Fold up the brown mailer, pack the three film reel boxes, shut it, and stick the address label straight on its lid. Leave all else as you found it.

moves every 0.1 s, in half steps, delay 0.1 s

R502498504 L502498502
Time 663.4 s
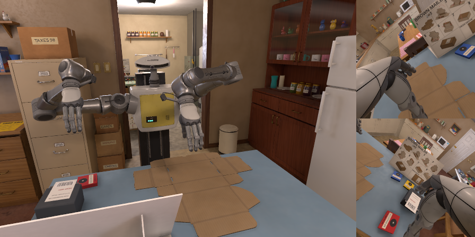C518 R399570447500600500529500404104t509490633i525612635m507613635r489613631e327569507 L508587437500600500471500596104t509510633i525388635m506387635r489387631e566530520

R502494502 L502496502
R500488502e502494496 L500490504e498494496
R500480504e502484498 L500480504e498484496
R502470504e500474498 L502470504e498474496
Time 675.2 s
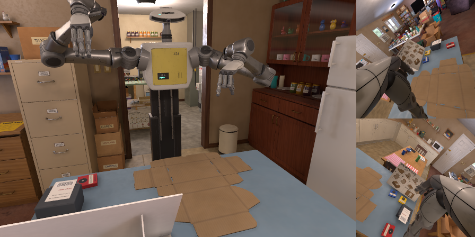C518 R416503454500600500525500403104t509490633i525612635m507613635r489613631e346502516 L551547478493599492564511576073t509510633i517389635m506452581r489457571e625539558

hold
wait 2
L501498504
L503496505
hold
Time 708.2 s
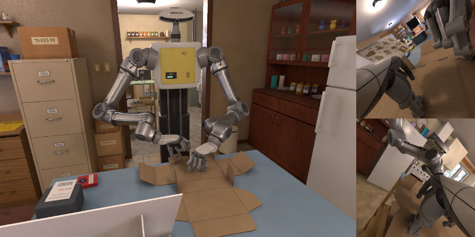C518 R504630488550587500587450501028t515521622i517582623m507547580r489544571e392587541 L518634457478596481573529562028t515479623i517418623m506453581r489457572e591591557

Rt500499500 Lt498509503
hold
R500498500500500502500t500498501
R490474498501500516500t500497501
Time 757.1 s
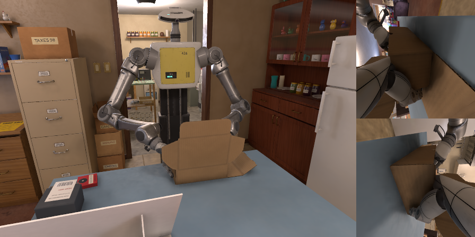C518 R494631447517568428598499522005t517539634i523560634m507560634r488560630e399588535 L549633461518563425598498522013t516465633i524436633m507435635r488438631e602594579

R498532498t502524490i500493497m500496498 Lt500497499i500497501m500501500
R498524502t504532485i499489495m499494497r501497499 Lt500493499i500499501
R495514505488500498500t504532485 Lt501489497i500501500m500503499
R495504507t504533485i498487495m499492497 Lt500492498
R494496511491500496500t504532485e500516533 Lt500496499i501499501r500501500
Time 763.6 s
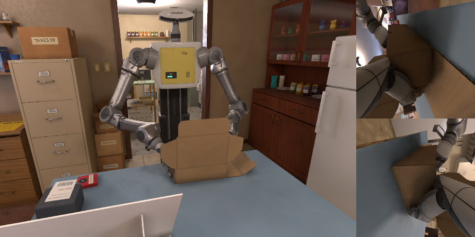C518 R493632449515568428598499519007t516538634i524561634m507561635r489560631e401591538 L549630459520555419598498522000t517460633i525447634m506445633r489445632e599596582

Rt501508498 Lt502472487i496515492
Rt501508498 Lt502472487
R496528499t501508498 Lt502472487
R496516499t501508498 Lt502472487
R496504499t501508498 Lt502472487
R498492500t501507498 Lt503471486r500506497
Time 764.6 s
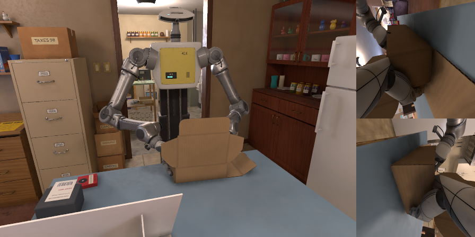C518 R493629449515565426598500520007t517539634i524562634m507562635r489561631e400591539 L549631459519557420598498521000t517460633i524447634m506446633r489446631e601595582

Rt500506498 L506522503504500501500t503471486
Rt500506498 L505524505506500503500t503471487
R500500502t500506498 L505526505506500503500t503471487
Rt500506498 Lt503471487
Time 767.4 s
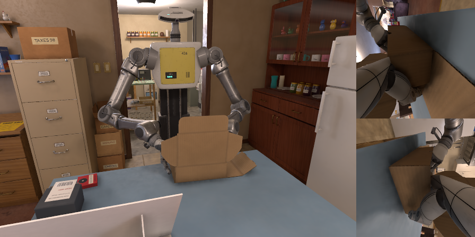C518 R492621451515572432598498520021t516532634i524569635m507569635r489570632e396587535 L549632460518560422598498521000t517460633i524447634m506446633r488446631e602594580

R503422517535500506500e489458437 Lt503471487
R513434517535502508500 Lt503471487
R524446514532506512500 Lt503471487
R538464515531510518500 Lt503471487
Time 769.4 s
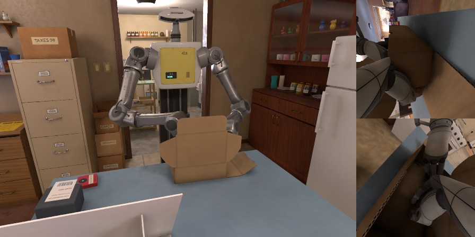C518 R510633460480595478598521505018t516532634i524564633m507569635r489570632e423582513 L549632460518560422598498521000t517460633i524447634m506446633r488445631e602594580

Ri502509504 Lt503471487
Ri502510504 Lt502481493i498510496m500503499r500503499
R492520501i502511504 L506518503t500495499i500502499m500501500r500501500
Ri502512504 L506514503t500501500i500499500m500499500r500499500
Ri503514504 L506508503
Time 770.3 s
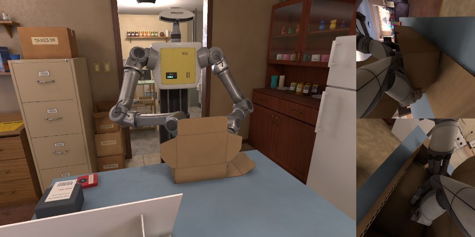C518 R510633459480595478598521505018t516532634i525563634m507569635r489570632e423583513 L550620461515567427598499519005t516464633i524443634m506441633r488441631e608589577

Ri503521504 L506398513526508515500t498511501i501485501m500486501r500488499
Ri503522504 L520422516531508518500t498512501i501484501m500485502r500486500
Ri503522505 L534450516533506520500t498511501i501486501m500487502r501489500
Ri503523505 L544474514533504522500t498511501i500487501m500488501r500488500
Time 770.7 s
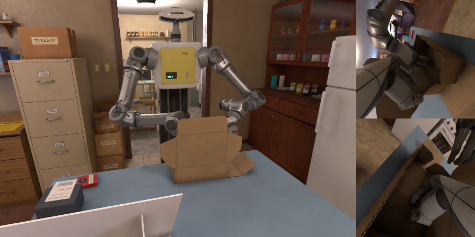C518 R510633459480595478598521505019t516532634i525565634m507569635r489570632e423582513 L553607465504580440599507516035t514476634i525425635m506425635r488427631e623574569

Ri503524504 L550488515533504522500t499506500r500490500
Ri503525504 L554494514533504522500i500496500e546434490
Ri503526504 L555494512533504522500t500499500e536444492
Ri503527504 L552494514533504522500t500499500
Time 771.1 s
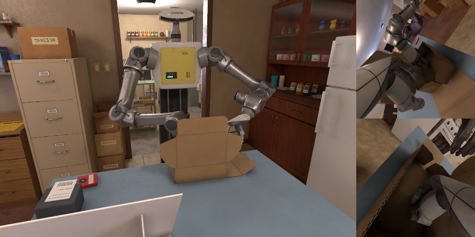C518 R510632459480595478598521505019t516532634i524565634m507569635r489570632e423582513 L565605469487592462597520516049t513482634i525417635m506417635r488417631e633561568

Ri503528504 L554494514533504522500
L555496512535502522500
Ri504529503 L555504512532502524500
Ri504530503 L557526512526504523500
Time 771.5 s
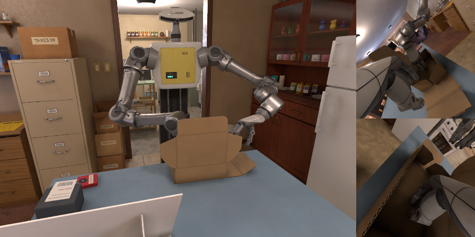C518 R510632459480595478598521505019t516532634i524565634m507569635r489570632e423582513 L576606473471594483593532520048t513481634i525417635m506417635r488417631e636556567

L557550512520504522500
Ri504530503 L551576511511502520500
Ri504531503 L539588507503500515500
L515578505
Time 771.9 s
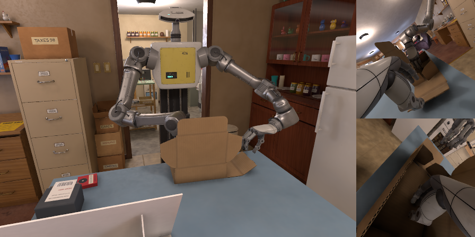C518 R510632459480595478598521505019t516532634i525566634m507569635r489570632e423582513 L585622475458590489588543521048t513481634i525417635m506417635r488417631e631563566

L498556500500500500500
L490548498
Ri504532503 L488542498e484514485
L479524494
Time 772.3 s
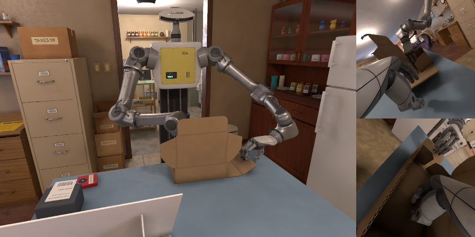C518 R510632459480595478598521505019t516532634i525566634m507569635r489570632e423582513 L584631475459590489588543521046t514480634i525417635m506417635r488417631e627568564

L469506492
L463506493
L463496493t500503500
L466470496
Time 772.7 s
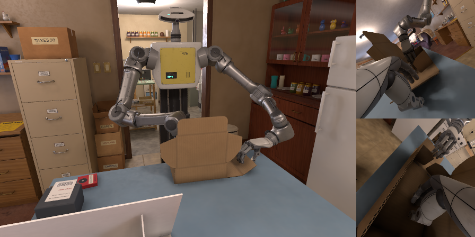C518 R510632459480595478598521505020t516532634i525566634m507569635r489570632e423582513 L578631474460591490588542521047t514480634i525417635m506417635r488417631e625569563

L469444494
L469430494
L463432493500500500500t500499500e518474493
Ri504532503 L457438492501500496500
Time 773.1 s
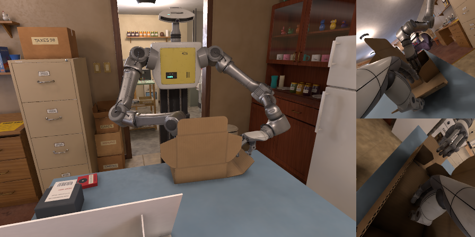C518 R510632459480595478598522505020t516532634i525566634m507569635r489570632e423582513 L570616473460591490589541521050t513483634i525417635m506417635r488417631e629564563

L447446490501500492500
L439452489503500492500t500498500
L433458488503500492500t500497500
L429466487501500492500
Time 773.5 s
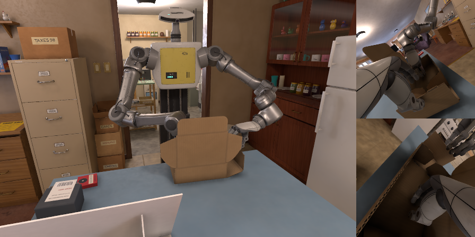C518 R510632459480595478598522505020t516532634i525566634m507569635r489570632e423582513 L557607470466594492591535522051t513484634i525417635m506417635r488417631e630560558

L427476487499500494500t501496500
L425486487501500496500t501495500
L445492490t500497500
L508494499499500504500t500501500
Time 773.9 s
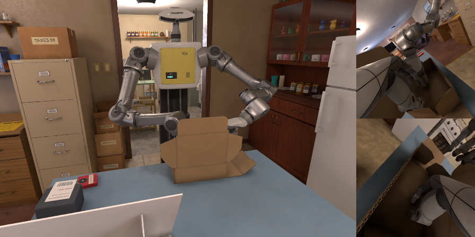C518 R510632459480595478598521505020t516532634i525567634m507569635r489570632e423582513 L545604468469595492592532522046t514480634i525417635m506417635r488417631e626560551

L567494512497500508500
L596494517496500511500
L598494518498500514500e531488544
L597496515498500512500
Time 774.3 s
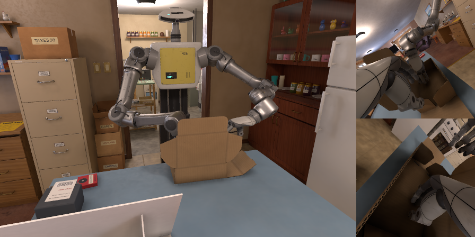C518 R510632459480595478598522505020t516532634i525567634m507569635r489570632e423582513 L561603471462592490589539522048t513481634i525417635m506417635r488417631e632559560

L595500513498500510500
L596510511498502512500
L594518507498502512500
L593526504500500510500
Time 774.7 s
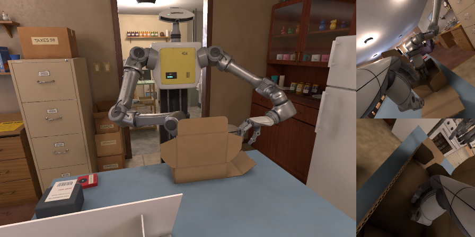C518 R510632459480595478598521505020t516532634i525567634m507569635r489570632e423582513 L581604473454588488586547520048t513481634i525417635m506417635r488417631e634559566

Ri503531503 L581526502501500508500
L546516502e497498491
Le501494494
hold
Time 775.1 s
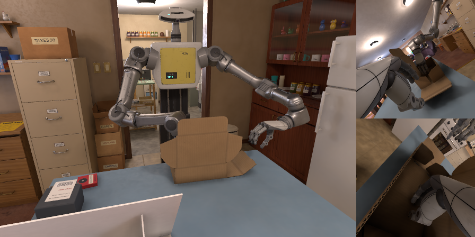C518 R510633459480595478598522505020t516532634i524567634m507569635r489570632e423582513 L592607474451586488584551520048t513481634i525417635m506417635r488417631e634559566

Ri504531504
R496522501 L504512499
L516544501
L520574502
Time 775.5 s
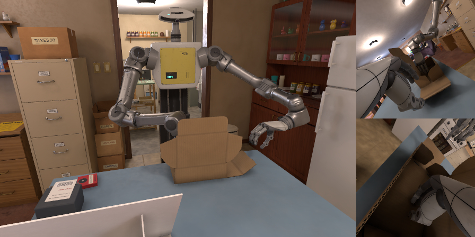C518 R510632459480595478598521505020t516532634i524567634m507569635r489570632e423582513 L594613474451586488584550520048t513481634i525417635m506417635r488417631e633560565

L510590500
Ri504531503 L494580499
Ri504532503 L470538495500500500500e480516486
L453496491498500502500e494506499
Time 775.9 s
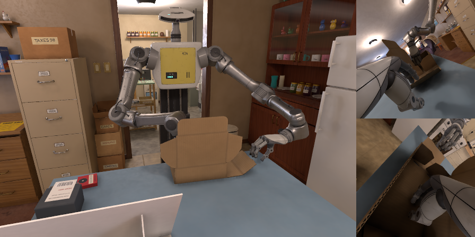C518 R510632459480595478598521505019t516532634i525566634m507569635r489570632e423582513 L592626474450586488583551520048t513481634i525417635m506417635r488417631e626566561

L451464491497500506500e503500505
Ri504533503 L453452491499500508500
L453448491499500508500
L449454491499500506500
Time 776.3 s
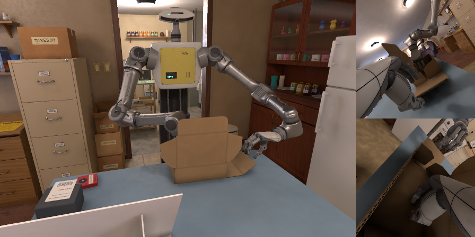C518 R510632459480595478598521505020t516532634i525566634m507569635r489570632e423582513 L582617472447583487581555519048t513481634i525417635m506417635r488417631e627566563

Ri504534502 L443460488499500506500
L439464487
L435470488499500504500
L433478488e492502488
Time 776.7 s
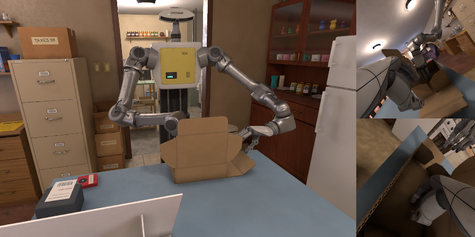C518 R510632459480595478598521505020t516532634i525567634m507569635r489570632e423582513 L569609470444582487580557519048t513481634i525417635m506417635r488417631e626567562

L431488488
Ri504533503 L431496488500500498500
L429504487502500490500
L431514488503498482500
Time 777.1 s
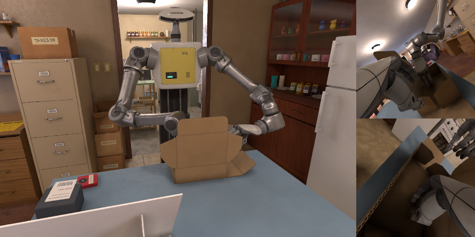C518 R510632459480595478598521505020t516532634i525567634m507569635r489570632e423582513 L553609467448585488582553520048t513481634i525417635m506417635r488417631e624568558

Ri504532503 L439530489504498476500
L453546491505500472500
L470558495505500474500e485494469
L488556498504500480500
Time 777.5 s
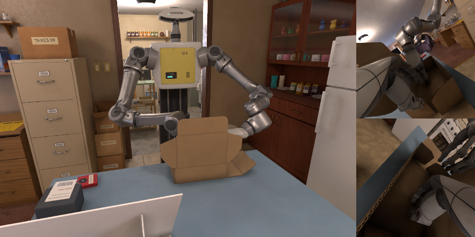C518 R510632459480595478598521505020t516532634i525567634m507569635r489570632e423582513 L545619465464593491590537521048t513481634i525417635m506417635r488417631e620567551

L498534500
Ri504531503 L500512500
hold
hold
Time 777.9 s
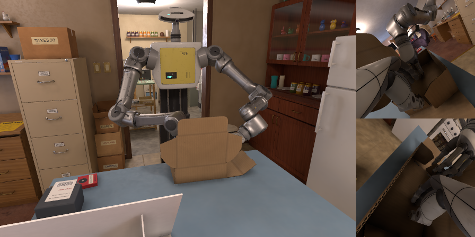C518 R510632459480595478598521505020t516532634i525567634m507569635r489570632e423582513 L545622465466594491591535521048t513481634i525417635m506417635r488417631e619567550

L513468506
Ri504530503 L530444516
L551454534
L563484548
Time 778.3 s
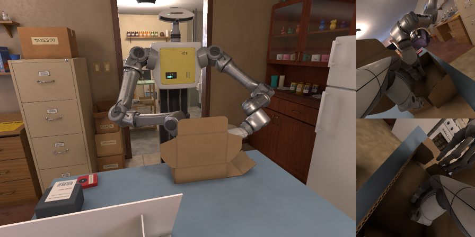C518 R510632459480595478598521505020t516532634i525567634m507569635r489570632e423582513 L551614469467594491591534522048t513481634i525417635m506417635r488417631e626563554

L568506553
Ri503530503 L564520550
L541548532e509506530
Ri503529504 L512568514
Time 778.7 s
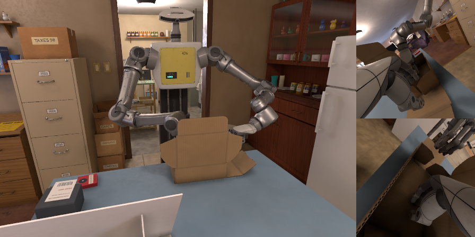C518 R510632459480595478598522505020t516532634i524567634m507569635r489570632e423582513 L563621479466594491591535521048t513481634i525417635m506417635r488417631e632562565

L478552498
L459520493
L449502491
Ri504530503 L457496492
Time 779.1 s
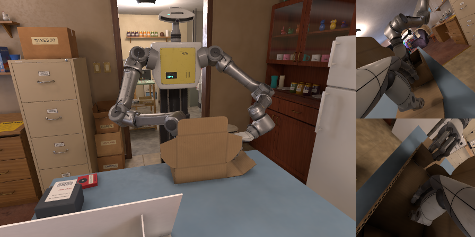C518 R510632459480595478598521505020t516532634i524566634m507569635r489570632e423582513 L555626478466594492591535521048t513481634i525417635m506417635r488417631e627566563

L505478497
Ri504530503 L557454500
Ri504531503 L584442497
L587442489
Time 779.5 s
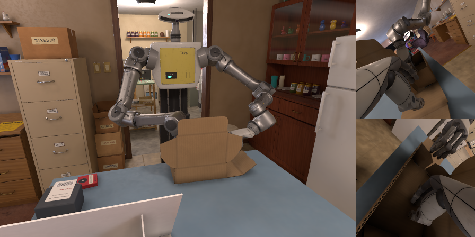C518 R510632459480595478598521505020t516532634i525566634m507569635r489570632e423582513 L567616477466594491591535521048t513481634i525417635m506417635r488417631e631562564

L588456483502500502500
L586480485501500506500e513480498
L572528493498500510500e494508499
Ri504532503 L555566502498500514500e478532498
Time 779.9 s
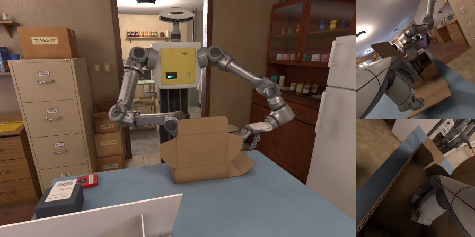C518 R510632459480595478598521505020t516532634i525567634m507569635r489570632e423582513 L583616475461592490589540521048t513481634i525417635m506417635r488417631e634558565

L530556505
L510522502500500502500
hold
Ri504533503
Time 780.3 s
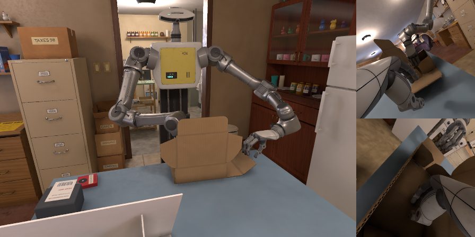C518 R510632459480595478598521505020t516532634i525567634m507569635r489570632e423582513 L585621475458590489588543521048t513481634i525417635m506417635r488417631e632562565

L498504500
L496520499
L492538497
L491546496
